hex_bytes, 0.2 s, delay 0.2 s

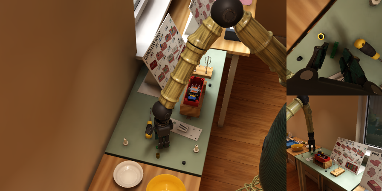R 40 1339 918, 0 100 0, -25 0 97, 46. Base. Camera 1393, -3 74 67, 100 4 0

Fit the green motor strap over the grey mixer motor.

7BB8108907E97F07FEC75800800800
